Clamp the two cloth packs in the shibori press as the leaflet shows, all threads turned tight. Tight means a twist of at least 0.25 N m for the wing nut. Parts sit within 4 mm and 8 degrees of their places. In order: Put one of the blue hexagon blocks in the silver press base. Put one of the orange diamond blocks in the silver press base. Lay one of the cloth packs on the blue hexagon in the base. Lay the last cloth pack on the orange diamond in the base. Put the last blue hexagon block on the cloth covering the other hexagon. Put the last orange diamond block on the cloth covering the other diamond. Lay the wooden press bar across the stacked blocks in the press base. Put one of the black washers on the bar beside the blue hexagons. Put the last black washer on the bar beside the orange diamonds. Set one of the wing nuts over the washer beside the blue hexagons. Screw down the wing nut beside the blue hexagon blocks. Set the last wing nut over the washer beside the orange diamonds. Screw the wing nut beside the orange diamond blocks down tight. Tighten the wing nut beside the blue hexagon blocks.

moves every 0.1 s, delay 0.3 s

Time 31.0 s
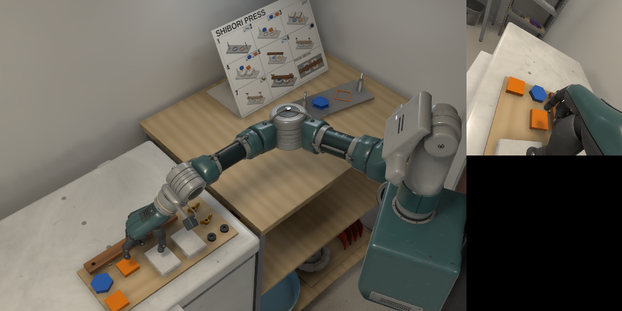C545 R443779437495600493410493458044t515506625i515587625m506543574r490540566l479539559e533732503

R481507469500488497500e480495447
R490503484500494499500
R497500495500498500500
hold
R502499500
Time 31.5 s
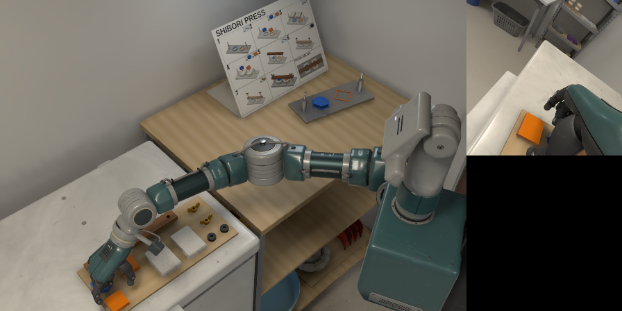C545 R431782418504600495424500435044t515506625i515587625m506543574r490540566l479539559e520731476

R502501500t500502500i500497500
R503507500t500504500i500496500
R503513500500499500500
R503516500t500501500i500497500
R502515499t500507500i501491500m500500498r500500499l500500499
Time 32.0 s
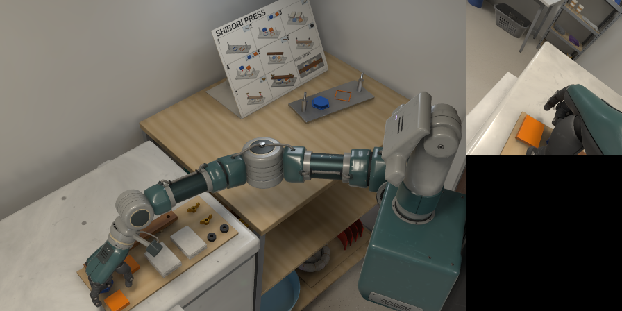C545 R431783418504600494424500435041t515508625i515585625m506543574r490540566l479539559e520731476

R501511499t500501500i500498500m499500500r500501500l500499500
R501508499i500502500m500500501r500500501
Rm500500501r500500501l500500501
R501501500
hold
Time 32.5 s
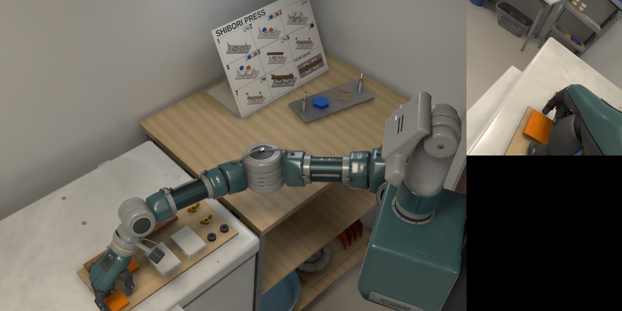C545 R432790418505600494424500435035t515512625i515580625m506543574r490540566l479539559e520735475

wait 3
R502499499
R503499500
hold
hold
R501500499
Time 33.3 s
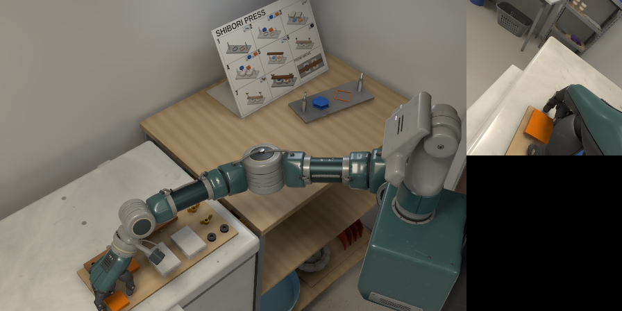C545 R432790418505600494424500435038t515511625i515583625m506543574r490540566l478539560e520736475

hold
Rt500505500i500495500
hold
Rt500505500i500495500
Rt500504500i500495500
Rt500504500i500495500
Ri500495500
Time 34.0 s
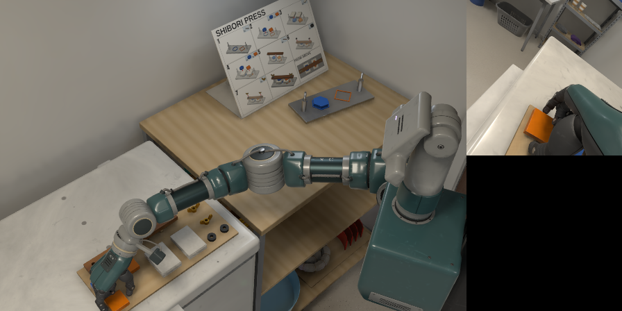C545 R432791419505600494424500435031t515515625i515578625m506543574r490540566l478539560e520736475

Rt500504500i500495500
Rt500503500i500497500
Rt500509498i501491498m500500498r500500498l501500498
Rt501516497i502485497m500500497r500500497
Rt501517496i502483496m500500497l501500497
Rt501518496i502483496m500500497r500500497l501500497
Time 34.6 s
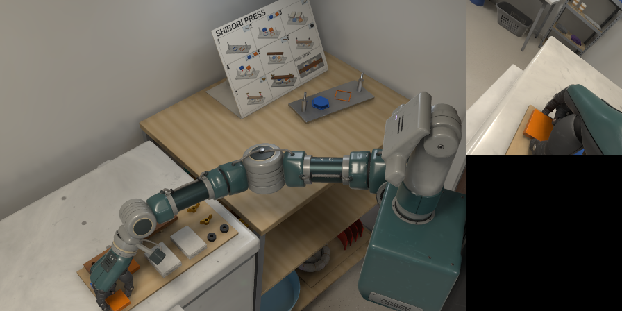C545 R432791419505600494424500435025t515519624i515573625m506543573r490540565l479539559e520736475

Rm500500497r500500497
Ri502482496m500500497r500500497l501500498
Rm500500497r500500497l500500498
R502492501501502501500
R504480503501505501500m500500497r500501497l500500498
R511472513500509502500e506483530
R521474528500513504500m500500497r500501498l500501498e516480551
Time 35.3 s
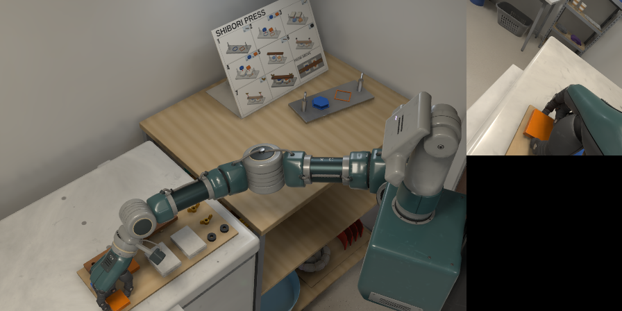C545 R432790419505600494424500435024t515520624i515573625m506544567r490540560l479539554e521735476

R530478541500516506500
R537481549500518508500m500501498r499501498
R540484552501518508500
R542487553501519509500m500501499r500501499l500501499
R541488554501519509500
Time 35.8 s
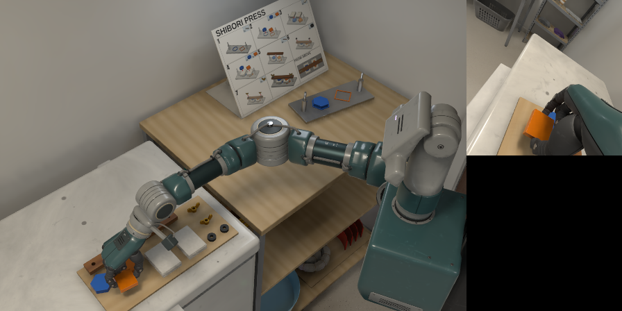C545 R441779432496600495412494452024t515520624i515573625m506544564r490541557l479540552e531726502

R541489554501519509500r500502499e549500543
R540489554501519509500
R540489554501520509500
R540489554501520509500
R540490554502520508500e555503524
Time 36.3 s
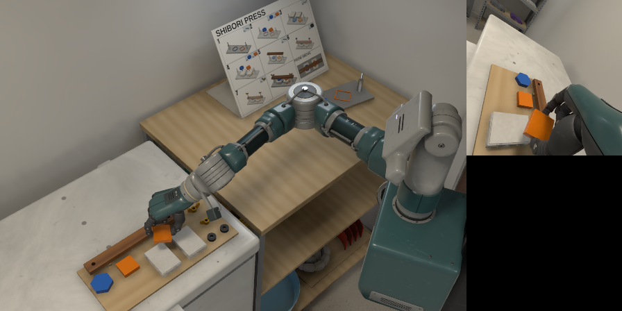C545 R461772461478597501404478484024t515520624i515573625m506545563r490543556l478541551e556725527

R540490555502520508500e555499519
R540490555502520509500e558499516
R540491554501519509500e558499511
R540491554501519508500
R541493554500519506500
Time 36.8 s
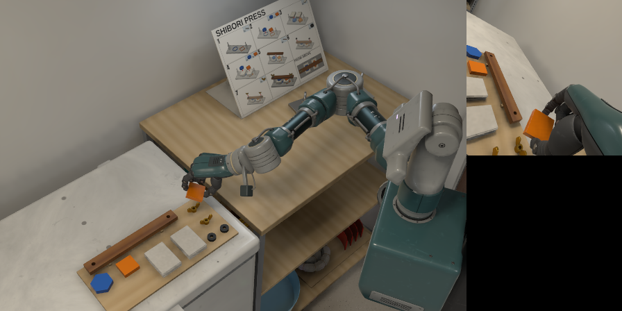C545 R481766490464592514409462517024t515520624i515573625m506545563r490543556l478541551e585726538

R542494553499518505500
R543496552498518504500
R544498551497518503500
R545499550496518502500
R546501550494518500500
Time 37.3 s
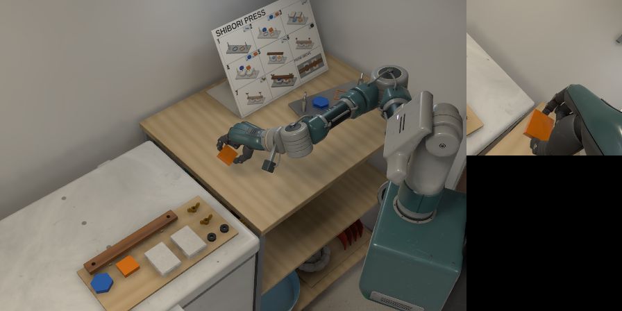C545 R503762519459587526425451545024t515520624i515573625m506545563r490543556l478541551e615724539

R547503550493518499500
R547505549492518499500
R548506548492518498500e537492482
R548506548491518498500
R547506548490518498500
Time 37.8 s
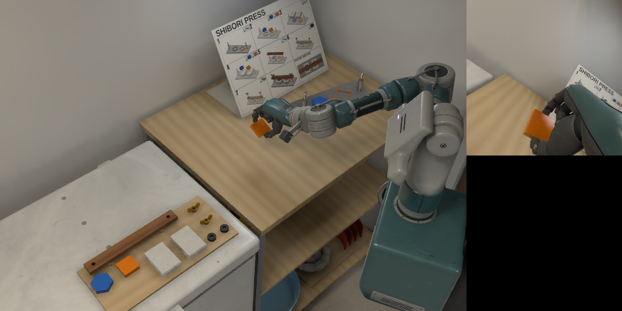C545 R527762546467590529445456571024t515520624i515573625m506545563r490543556l478541551e640717531

R548507548490519497500
R548507548491519497500
R548506548491518498500
R548506548491518498500e508500494
R548507548491518497500
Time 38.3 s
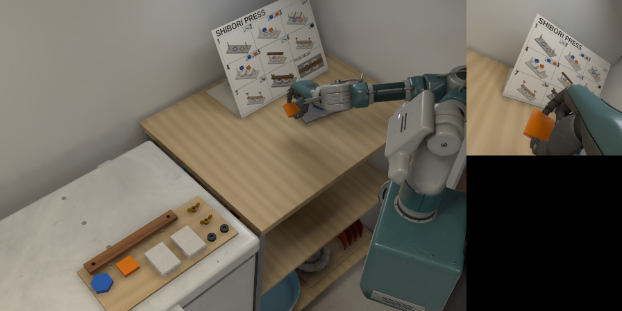C545 R552767571479595522470472591024t515520624i515573625m506545563r490543556l478541551e652714523

R548508548491518497500
R548509548491518498500
R546511547492518498500
R544515545492518498500
R537520537493517498500
